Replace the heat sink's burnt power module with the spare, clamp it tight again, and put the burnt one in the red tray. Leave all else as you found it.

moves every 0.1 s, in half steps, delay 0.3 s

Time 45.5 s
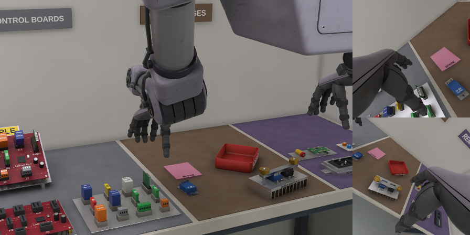C519 R598603557500600500457500590096t515488623i526605624m505606625r484606622l460602603e649564465 L491626563500600500543500410096t515512623i526395624m505394625r484394622l460398603e502562459

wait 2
Rr501490501l500498501
Rr504458494l505476507
Rr505437467l511447495
Rr503451447l512441467
Rr501480455l507464454
Rl501491467
Rr500501493l499502486
Rr500500498l500501494
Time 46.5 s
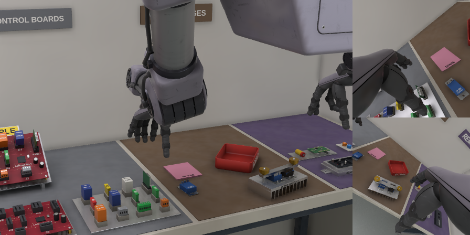C519 R598603557500600500457500590096t515488623i526605624m505606625r489548601l469558605e649564465 L491626563500600500543500410096t515512623i526395624m505394625r484394622l460398603e502562459

R500494500 L500494500
R500480500e502480502 L500480500e500482500
R500464500e500464500 L500464500e500464500
R500456500e498454498 L500454502e500452500
R500460500e496458499 L500460500e498454500
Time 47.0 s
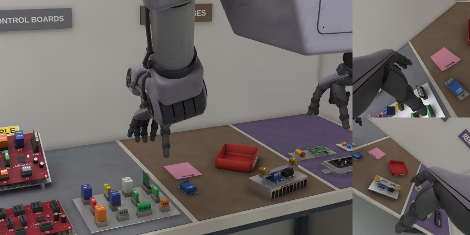C519 R598602557500600500457500590096t515488623i526605624m505606625r489540566l473538560e649564465 L491625563500600500543500410096t515512623i526395624m505394625r484394622l460398603e502562459

R500472500e496468499 L500472500e498466500
hold
hold
hold
hold
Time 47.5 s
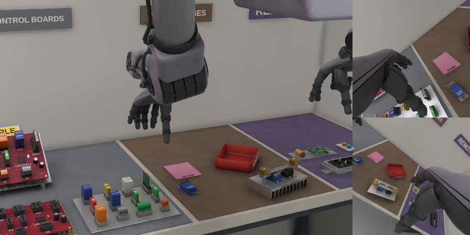C519 R598593557500600500457500590096t515488623i526605624m505606625r489540566l473537560e649555465 L491616563500600500543500410096t515512623i526395624m505394625r484394622l460398603e502552460

hold
B500499501
B498495507
B495489517
B492482528
B490474539
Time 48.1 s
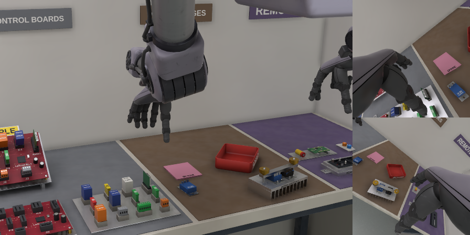C519 R598593557500600500457500590096t515488623i526605624m505606625r489540566l473537560e649554465 L491616563500600500543500410096t515512623i526395624m505394625r484394622l460398603e502552460

L502500500 B488468548
B486462557
B484457564
B483452571
B482449576
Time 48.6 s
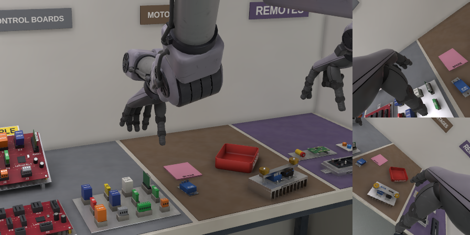C519 R594593562500600500448500585096t515488623i526605624m505606625r489540566l473537560e655555476 L487616556500600500552500415096t515512623i526395624m505394625r484394622l460398603e509552455

B481446581
B481444584
B481443584
B481442585
B480443584
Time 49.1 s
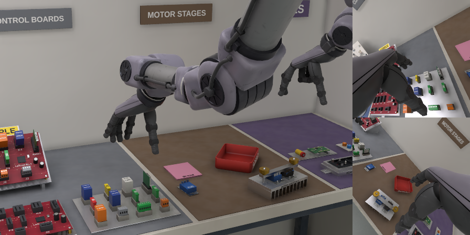C519 R582593571500600500428500569096t515488623i526605624m505606625r489540566l473537560e663555504 L480616539500600500572500431096t515512623i526395624m505394625r484394622l460398603e528552446

B481446581
B482448578
B483451574
B484456566
B486461559
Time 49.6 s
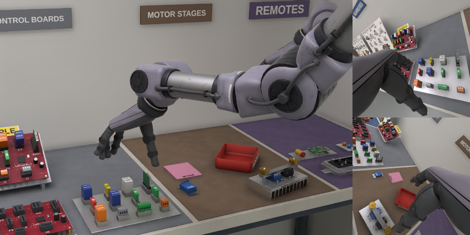C519 R567593578500600500411500545096t515488623i526605624m505606625r489540566l473537560e664555538 L479616518500600500589500455096t515512623i526395624m505394625r484394622l460398603e551552443

B488467549
B489472542
B491478533
B494485522
B497493510
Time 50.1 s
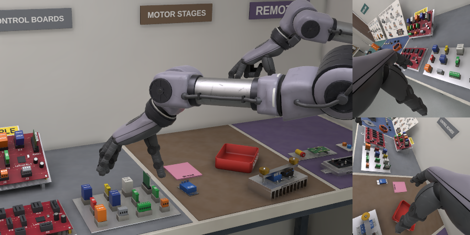C519 R554593581500600500403500525096t515488623i526605624m505606625r489540566l473537560e657555563 L481616503500600500597500475096t515512623i526395624m505394625r484394622l460398603e569552445

hold
hold
hold
hold
hold
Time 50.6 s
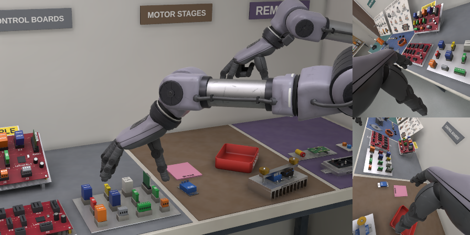C519 R549593581500600500401500516096t515488623i526605624m505606625r489540566l473537560e654554571 L483616497500600500599500484096t515512623i526395624m505394625r484394622l460398603e575552447

R504508496500516500500t500502501i500498501m500498500
R509518492500536500500t500505501i499495501m500494500
R514534480500568500500t500508501i499492501m500491500
R520546478500596500500t500510501i499490500m500490500
R524554471500614500500t500511500i499490500m500490500
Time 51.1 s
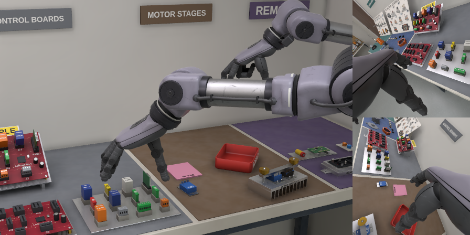C519 R550594581500600500403500523096t515489623i526604625m505605625r489540566l473537560e654556569 L483616497500600500599500483096t515512623i526395624m505394625r484394622l460398603e575552447

R526556469501620499500t500511500i499490500m500489500
R526556469501622499500t500510500i499490500m500489500
R526558469501626499500t500510500i499490500m500489500
R526556472501622499500t500511500i499490500m500490500
R527558471501624499500t500510500i499490500m500489500
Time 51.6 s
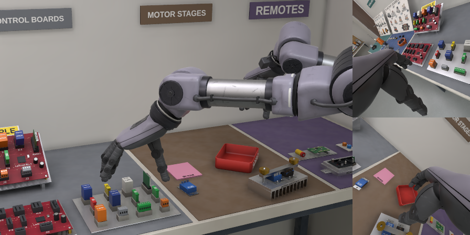C519 R555606575500600499457501590068t515505624i524588626m505588625r489540566l473537560e645570532 L483616497500600500599500483096t515512623i526395624m505394625r484394622l460398603e575552447

R526554472501618499500t500508500i500495500m500495500
R523550475500610497500t500503500i500496500m500496500
R519538482500584497500t500499500m500499500
R514524489500558497500t500505499i500495499m500496499r500500499l500500499
R509512494500528497500t500501500i500499500m500499500r500500499l500501500
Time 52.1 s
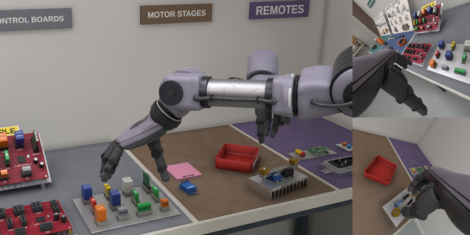C519 R562620567499600500558501582039t515520625i523574626m505574625r489540566l473537560e627570519 L483616497500600500599500483096t515512623i526395624m505394625r484394622l460398603e575552447

Rt500504500i500499500m500498500l500501500
Rt500499500i500502500m500501500r500500501l500500501
Ri500501500m500501500l500499500
R500502500500502500500t500499500
R496516499499508501500
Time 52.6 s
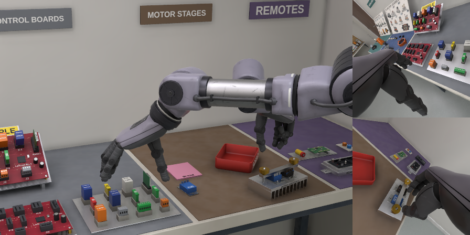C519 R564625565500600500583499556033t515523624i523571625m505571625r489540566l473538559e619569522 L483616497500600500599500483096t515512623i526395624m505394625r484394622l460398603e575552447

R490534496499516501500
R484554496500524500500
R482566496500526500500t500502500i500498500m500499500
R487558496500518500500t500505500i499495500m500495500
R494542497499510501500i499495500
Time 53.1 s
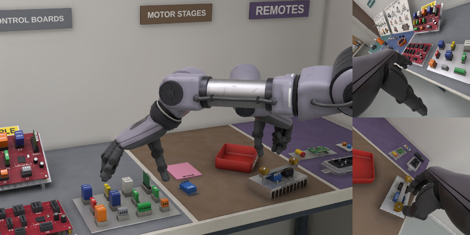C519 R563630564500600500587500550036t515522624i523572625m505572625r489540567l473537559e617569523 L483616497500600500599500483096t515512623i526395624m505394625r484394622l460398603e575552447

R499520499t500504500i499494500m500495500
Rt500504500i499494500m500495500
R500500500t500504500i499494500m500495500
Rt500504500i500499500m500501500
Rt500501500i500497499m500499500
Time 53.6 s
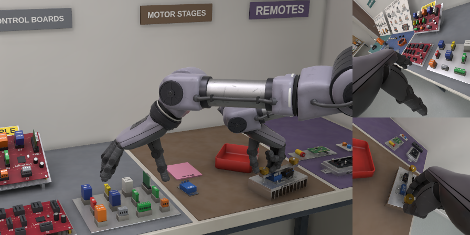C519 R561641564500600499592500539024t515527624i522566626m505566625r489540567l473537559e609566525 L483616497500600500599500483096t515512623i526395624m505394625r484394622l460398603e575552447

Rt501511497i499492498m500494498r500500498l500501499
Rt502520493i499486496m500488496r500500497l500500497
Rr500500497
Rt502520494i499486496m500489496r500500497l500500498
Rt502520493r500500497l500500498
R499500499500496500500t502521492i499486495m500489495r500500497l500500498
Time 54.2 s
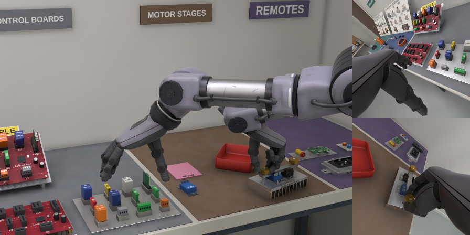C519 R561641564500600499592500540018t515531624i522563626m505564625r489540564l473538557e609567525 L483616497500600500599500483096t515512623i526395624m505394625r484394622l460398603e575552447

R499500499501478501500t502524491i499485495m500488495r500500497l500500498
R499500499501456501500t503526490i499484494m500487494r500501497l500501498
R499500499500422500500t503528489i499483494m500486494r500501497l500501498
R499500499500394500500l500501498
R499500499501378501500r500501498l500501498
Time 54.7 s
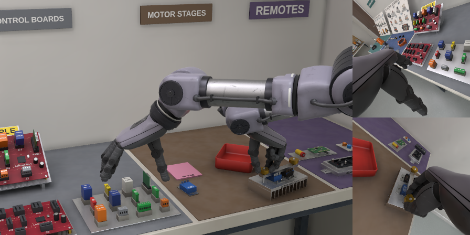C519 R561641564499600500588501548017t515531624i522562626m505563625r489540559l473538554e610567524 L483616497500600500599500483096t515512623i526395624m505394625r484394622l460398603e575552447

R499500499501376501500
R500500497501374501500
R499500499501374501500
R499500499500376503500r500501500l500501499
R501500499499374501500
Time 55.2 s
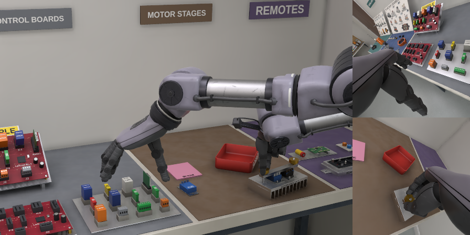C519 R561641563500600499511501599017t515531624i522562626m505563625r488542556l472539551e630570516 L483616497500600500599500483096t515512623i526395624m505394625r484394622l460398603e574552447

R501500499499384501500
R500500500501392501500
R500500500499396501500
R500500500499396501500
R500500500500394500500
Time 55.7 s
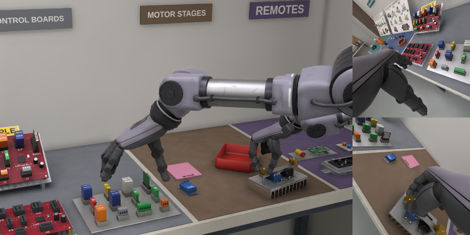C519 R561641563501600499419501559017t515530624i522562626m505563625r488543556l472540550e653569523 L483616497500600500599500483096t515512623i526395624m505394625r484394622l460398603e575552447

R500500500500388500500
R499500501499384499500
R499500501497380497500
R499500501497378497500
R499500501496374499500
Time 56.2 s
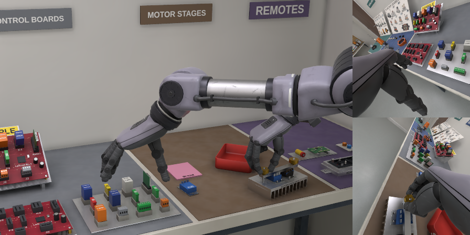C519 R562641563500600501405501468017t515530624i522562626m505562625r488543556l472540550e657565545 L484616497500600500599500483096t515512623i526395624m505394625r484394622l460398603e575552447

R499500501497376500500
R499500501499376499500
R499500501500376497500
R497500500501374496500
R497498500501380496500
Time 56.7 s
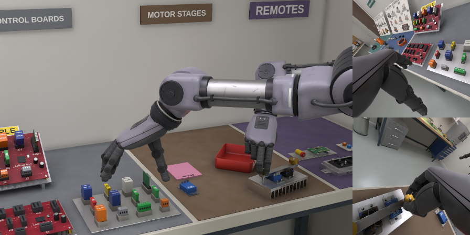C519 R562641563499600501483500402017t516530624i522562626m505562625r488543556l472540550e634564557 L484616497500600500599500483096t515512623i526395624m505394625r484394622l460398603e575552447

R497498500501406496500
R497498500501434496500t501521493i499488496m500491497
R499496499501466496500t500506498i500496499m500497499
R499496499t500499500i500501500m500500499
R499496499m500500499
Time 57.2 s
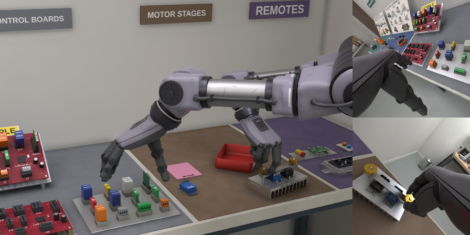C519 R562641564499600500571501429017t516530624i522562626m505562625r488543556l472540550e608563546 L483616497500600500599500483096t515512623i526395624m505394625r484394622l460398603e575552447

Rt499500500i500501500m500501500
Rt500500499m500501500
Rt500497500i500503500m500503500
Rt500494500i501508499m500507500r500499503l500499503
Rt499493500i501509499m500507500r500499505l501498505
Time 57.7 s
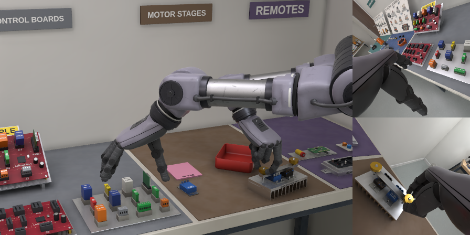C519 R561640564500600500577500436022t516528624i522565626m505564625r488543556l472540550e605563543 L483616497500600500599500483096t515512623i526395624m505394625r484394622l460398603e575552447

Rt499496500i500505499r500499505l501498506
Ri500501500r500499505l500499505
Ri500499500r500499505l500500504
R500500500500508500500r500499504
R500498500500526500500l500500501
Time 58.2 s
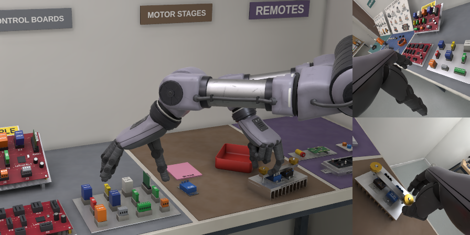C519 R561640564500600501577500436036t515521624i523573625m505572625r488541561l473538556e605563543 L483616497500600500599500483096t515512623i526395624m505394625r484394622l460398603e575552447

R501496501499552501500
R503496503499584501500
R503496503499606501500
R503498500499616501500
R501500499499618501500
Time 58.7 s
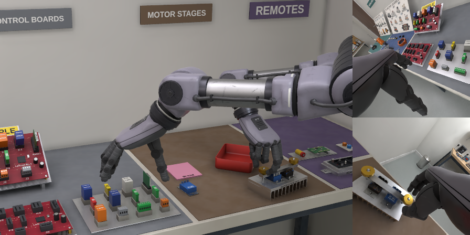C519 R561639564500600501558500419036t515521624i523572625m505572625r489540566l473538559e608563546 L483616497500600500599500483096t515512623i526395624m505394625r484394622l460398603e575552447

R501500496499618501500
R500500497499620501500
R500500497500622503500
R501500499500622503500
R500500497500620503500
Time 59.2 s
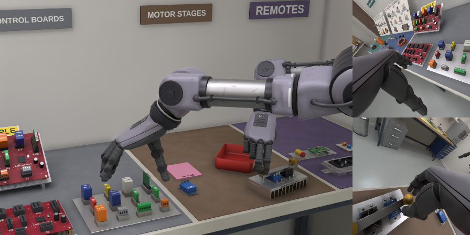C519 R562639563501600501462501407036t515521624i523572625m505572625r489540566l473538559e634564558 L483616497500600500599500483096t515512623i526395624m505394625r484394622l460398603e575552447

R499500499500618503500
R499500499501614504500
R499498499503608503500
R499500499504608501500
R496500499503610500500
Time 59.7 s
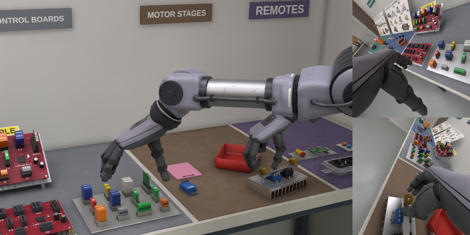C519 R562639563501600499401501487036t515521624i523572625m505572625r489540566l473538559e657565547 L483616497500600500599500483096t515512623i526395624m505394625r484394622l460398603e574552447

R497500497503612500500
R496498499503618500500
R497500500503618500500
R496498501503620500500
R499500501503620497500
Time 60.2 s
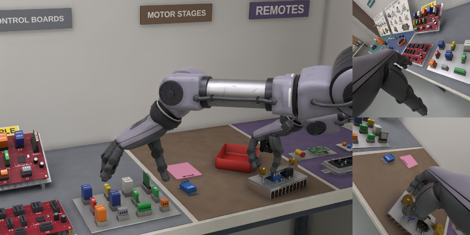C519 R562639563500600499433501574036t515521624i523572625m505572625r489540566l473538559e654569523 L483616497500600500599500483096t515512623i526395624m505394625r484394622l460398603e575552447

R499498501503622497500
R499498501501620499500
R499498501501618499500
R500498503500618497500
R499498501499614496500t500502500i500498500m500499500
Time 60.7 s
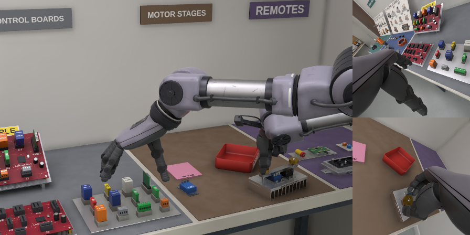C519 R561639564499600500531501595036t515521624i523572625m505572625r489540566l473538559e632570516 L483616497500600500599500483096t515512623i526395624m505394625r484394622l460398603e575552447

R501498501499590496500t500505500i500495500m500495500
R501498499500564497500
R501504499499532499500t500504500i500495500m500495500
R500510500t500504500i500495500m500495500
Rt500504500i500495500m500495500
